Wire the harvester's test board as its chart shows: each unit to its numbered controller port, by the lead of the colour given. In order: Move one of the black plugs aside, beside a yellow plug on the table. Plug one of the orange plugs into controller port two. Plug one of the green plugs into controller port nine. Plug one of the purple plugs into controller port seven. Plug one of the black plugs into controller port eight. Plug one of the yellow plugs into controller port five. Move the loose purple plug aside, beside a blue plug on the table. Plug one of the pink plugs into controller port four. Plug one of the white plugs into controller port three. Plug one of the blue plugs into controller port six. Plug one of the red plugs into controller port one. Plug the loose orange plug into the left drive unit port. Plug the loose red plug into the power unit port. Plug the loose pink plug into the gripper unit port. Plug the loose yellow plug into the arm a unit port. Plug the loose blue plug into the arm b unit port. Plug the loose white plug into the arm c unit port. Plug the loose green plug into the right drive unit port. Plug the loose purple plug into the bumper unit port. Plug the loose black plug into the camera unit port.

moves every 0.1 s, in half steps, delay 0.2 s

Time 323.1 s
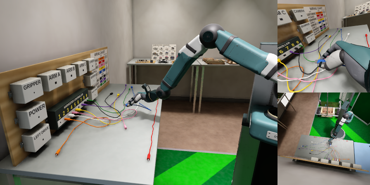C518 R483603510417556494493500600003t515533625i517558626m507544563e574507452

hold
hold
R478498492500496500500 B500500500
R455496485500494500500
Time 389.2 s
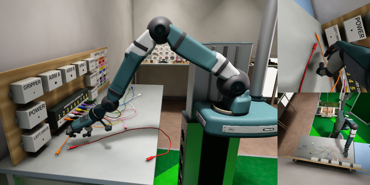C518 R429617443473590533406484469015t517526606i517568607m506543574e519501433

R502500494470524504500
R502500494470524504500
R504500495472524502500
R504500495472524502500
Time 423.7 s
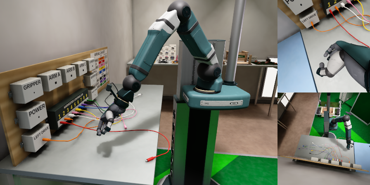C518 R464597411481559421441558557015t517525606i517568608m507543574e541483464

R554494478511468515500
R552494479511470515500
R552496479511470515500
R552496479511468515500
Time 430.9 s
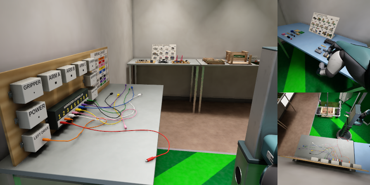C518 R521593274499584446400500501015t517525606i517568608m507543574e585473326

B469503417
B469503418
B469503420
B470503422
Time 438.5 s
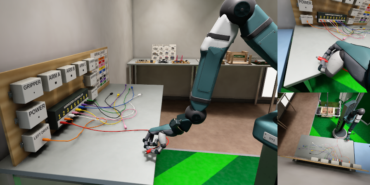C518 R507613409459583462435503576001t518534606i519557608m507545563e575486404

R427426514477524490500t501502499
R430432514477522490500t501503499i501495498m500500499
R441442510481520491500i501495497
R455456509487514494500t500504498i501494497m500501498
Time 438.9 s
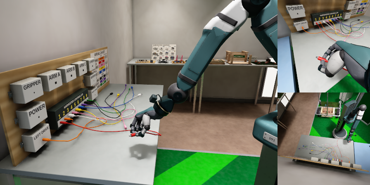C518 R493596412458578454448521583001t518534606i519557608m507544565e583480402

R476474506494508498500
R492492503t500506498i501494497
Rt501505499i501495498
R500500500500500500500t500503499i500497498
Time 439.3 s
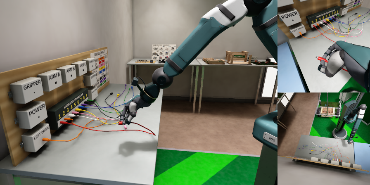C518 R483587413456575451459532585001t518534606i519556608m507545563e584479402

Rt500502499m500499501
Ri500497499m500499502
Rt501502499m500499503 B507500496
B519500490
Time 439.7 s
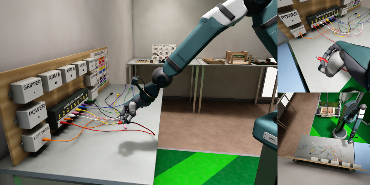C518 R483586413456575451459532585001t518534606i519556608m507545563e584479402

B533499481
B545499472
R499502502 B554498468
B559498465
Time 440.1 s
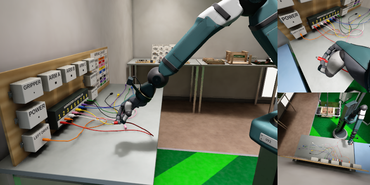C518 R475586414454575452462532587001t518534606i518556608m507544566e573479398

B562498464
B561498466
B558498468
B551498472
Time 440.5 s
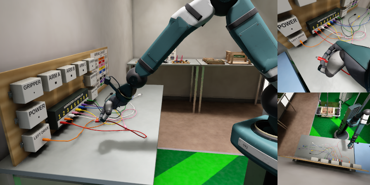C518 R457586418450575457470532590001t518534606i518556608m507544566e556479395

B541499478
B529499486
R503498500 B515499492
hold
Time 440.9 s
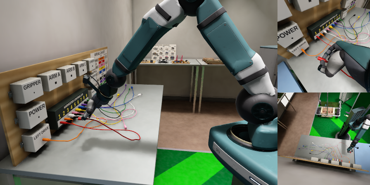C518 R439587423447575461478532592001t518534606i518556608m507544566e534479391

hold
hold
hold
hold
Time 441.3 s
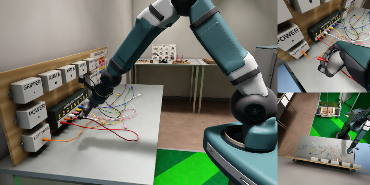C518 R438586425446575462479532592001t518534606i518556608m507544566e533479391

hold
R481498497491508498500 B500500500
R461498496483516496500
R451498495478520494500
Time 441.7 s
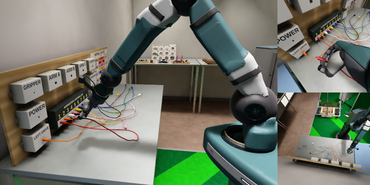C518 R437586424446575462479532592001t518534606i518556608m507544566e533479391

R448498492478522494500t500503499i501496497
R448496492478522494500i501495497
R447498494481522494500t500504499m500500499
R440498496483520496500t500505498i501495497m500501498
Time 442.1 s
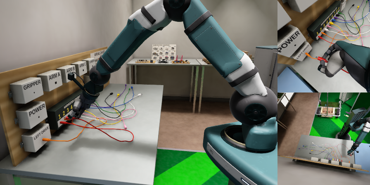C518 R428586423444571459493546589001t518534607i518556608m507544566e527484392

R435500499487516497500i501494497
R438502504491510498500t501506497m500501498
R449504506
R470502504
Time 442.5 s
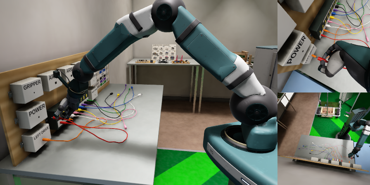C518 R415585422440568458508557582001t518534607i519556608m507545564e519491393

hold
Rt501505498m500500499
Rt501503499i501496498
Ri501497498m500499501
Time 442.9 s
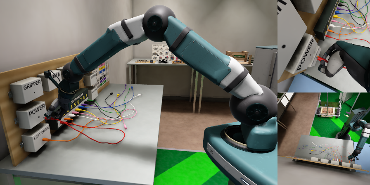C518 R408586423440568458509558581001t518534606i519555608m507545563e514496394

Rt501504499i501496498m500499503
R497498500498500496500t501506498i501494497m500499502
R493498502497500492500t501506497m499500500
R490498502497500492500i501493496m500501498
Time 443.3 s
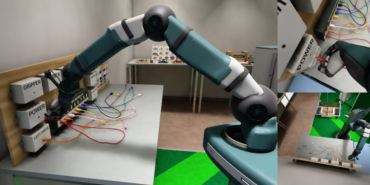C518 R408586423440568458509558581001t518534607i519556608m507545564e514496393

R492498503498500493500t501506497
R496498502498500496500
hold
hold
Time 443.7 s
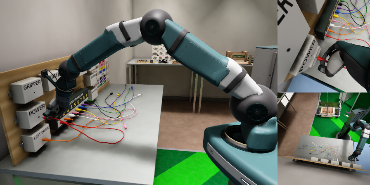C518 R406586423443570457513559580001t518534606i519555608m507545563e512499394

R497500500
R489500501498498496500
R480500501498498493500
R482500503498498493500
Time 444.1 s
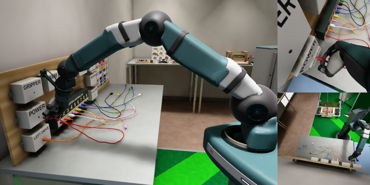C518 R406586424444571456513559579001t518534606i519555608m507545563e512500394

R487500502
R490498502498502499500
R490498499
R492500501t501507497
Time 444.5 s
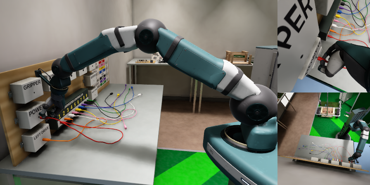C518 R403586424448572455515560579001t518534606i519555608m507545563e509505395

Rt502508497i502492496
Rt502509496i502491495
Rt502511495i502489493
Rt502512494i501488492
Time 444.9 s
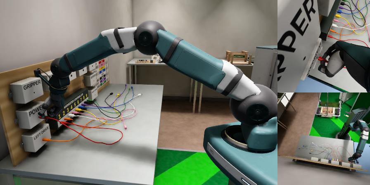C518 R402586424447572455516560578001t517534606i519555608m507545563e508506395

Rt502513494i501487492
R496498499500502500500t503516492i501484489
R493498499498502499500t503518490i501482487
R490500499497504497500
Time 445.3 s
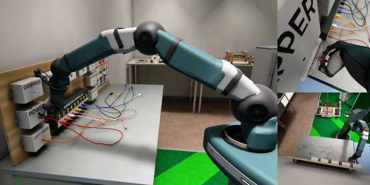C518 R402586424447572455516560578001t517535606i521556608m507545563e508506395

R487502499497508497500t504518489
R486500501496510499500
R485500503496512502500
R482500503496510502500
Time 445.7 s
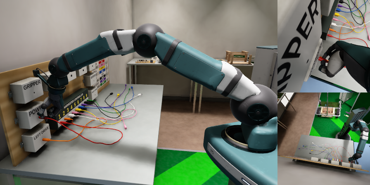C518 R401585424446572456521562575000t516535606i519556608m507545563e506509396

R487500499498504499500
R490500499
R490502502500502503500
R492504506500504506500
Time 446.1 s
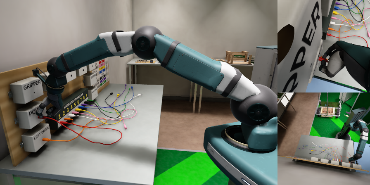C518 R400585424444571457524563574000t515535606i519556608m507545563e506510395

R490502505500502503500
R490502502500498497500
hold
hold
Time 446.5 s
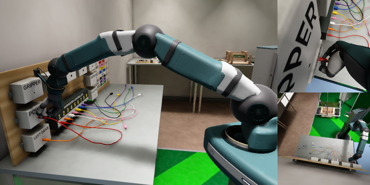C518 R399585424442570458524564573000t515535606i519556608m507545563e506509395

R492502501
R497502500
R503500500
R506500500
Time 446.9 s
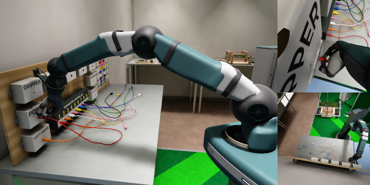C518 R399585424443571458524563574000t515535606i519556608m507545563e506509395

R506500500
hold
hold
hold
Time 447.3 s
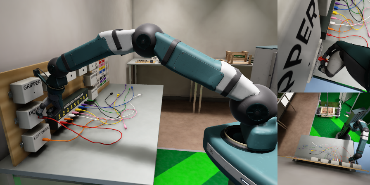C518 R400585424443571458524563574000t517535606i519555608m507545563e507508395

R500500500t502514492i503487492
Rt501504498i501496498
Rt500499500i500501500
Rt500496501i500503500
R504496501t500494502i499507500m500500501
R512488505t501492501i499510500m500499505
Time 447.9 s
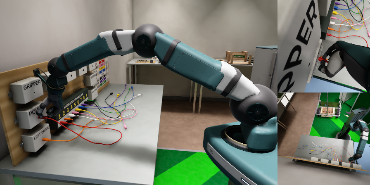C518 R400585424443571458524563574002t517534607i519556608m507545563e507508395

R522476511500502500500t501496500i499508500m500498507
R531468516502502501500t500498499i499506500m500498508
R544464520506494505500t500499499m499500506
R552466519512484508500m499500504
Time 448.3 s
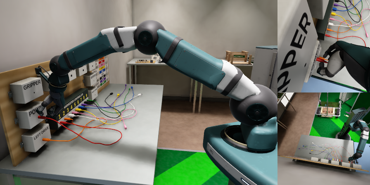C518 R402583425443571458525563573013t517527608i518565608m507544567e509505395

R552474516518476510500
R546486511519474511500
R542490510521474510500m500500501
R541490511522472508500
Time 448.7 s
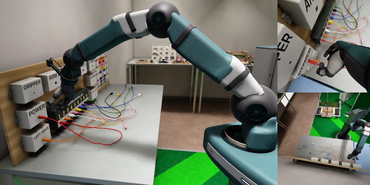C518 R414576429443571458511557582015t517526607i517568608m506543573e521490395

R539490510523474510500
R539492507525474508500
R540490508525476508500
R540490508526476507500
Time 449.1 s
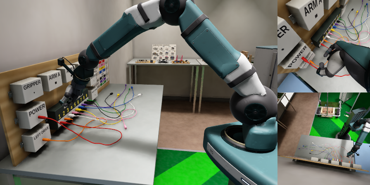C518 R421574431446574459492544589015t517526607i517568608m506543574e527485394

R539490507526476507500
R539492507527478505500
R539492507527478505500
R539490507529480504500
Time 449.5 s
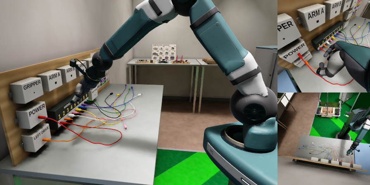C518 R430572433449578464474525593015t517526607i517568608m506543574e534479392

R539490507529480504500
R536492505527482502500
R523496504517490502500
hold
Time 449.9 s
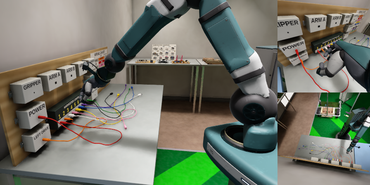C518 R439570434451583474459504591015t517526607i517568608m506543574e541475390

hold
R498500499500500500500
hold
hold
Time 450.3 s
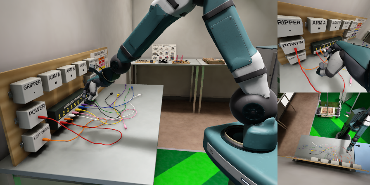C518 R441570435451585478454497589015t517526607i517568608m506543574e543473389

B498500503
B495500508
B491500514
B487500520
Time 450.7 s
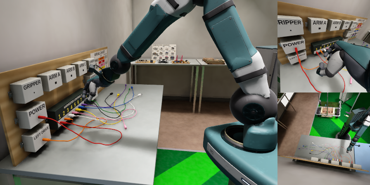C518 R441570434452585478454497589015t517526607i517568608m506543574e544473389

B484500526
B481499531
B477499537
R500500497 B473499541
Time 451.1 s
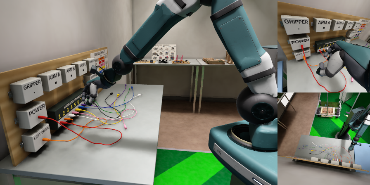C518 R444570427453585475448497585015t517526607i517568608m506543574e548473388

B470499545
B467498551
B464498557
B462498560
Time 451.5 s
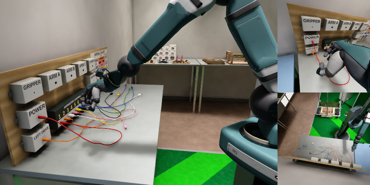C518 R449570411457585469438497578015t517526607i517568608m506543574e557473387

B459498563
B457497568
B454497572
R501498498 B452497574
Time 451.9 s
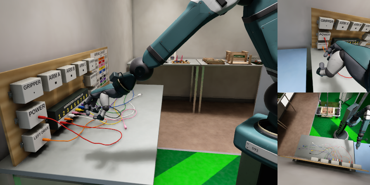C518 R461570391463585461424497565015t517526607i517568608m506543574e570473387

B451496577
B449496581
B448496581
R499500502500500500500 B447496582
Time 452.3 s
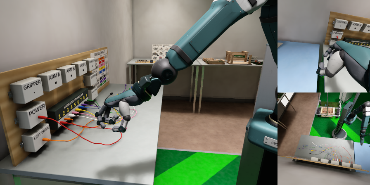C518 R483570366475585453410497543015t517526607i517568608m506543574e592473392

R500500500 B446495584
B445495585
B445495585
B445495584
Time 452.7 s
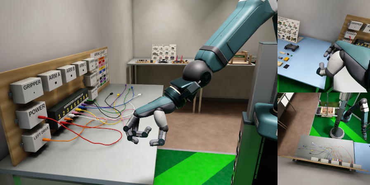C518 R506570351486585449402497522015t517526607i517568608m506543574e604473399

B445495584
B446495583
B447495583
B448495581
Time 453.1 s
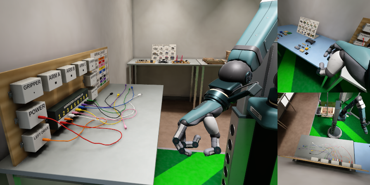C518 R537570341499585447400497496015t517526607i517568608m506543574e619473412

B449495579
B450496576
B451496574
B454496571
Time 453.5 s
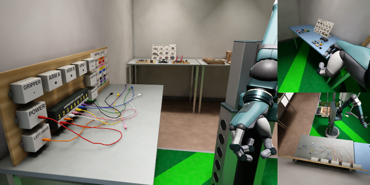C518 R568570338513585448404497471015t517526607i517568608m506543574e630473428

B456496568
B458497563
R498500499 B460497559
B463497555
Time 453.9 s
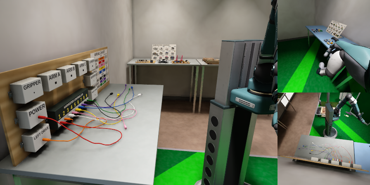C518 R595570342524585452413497451015t517526607i517568608m506543574e636473444

B466498550
B469498544
B472498540
R500500500 B476498535
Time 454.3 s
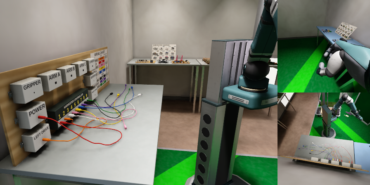C518 R615570349532585457423497437015t517526607i517568608m506543574e639473457

B479499528
R498502499 B482499523
B485499519
R500500500 B489499515
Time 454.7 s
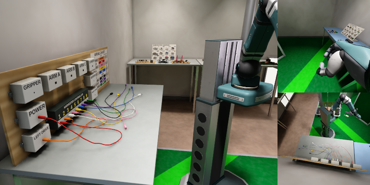C518 R628570356536585461430497428015t517526607i517568608m506543574e639473466

R500500500 B493499510
B497499506
B497499500
B490499492
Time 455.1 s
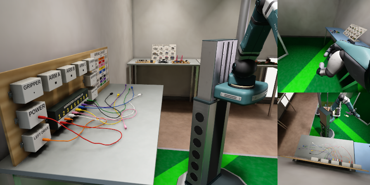C518 R631570359538585462433497426015t517526607i517568608m506543574e638473471

B480500482
B469500467
R496498502 B460501453
R497498500500500500500 B452503443
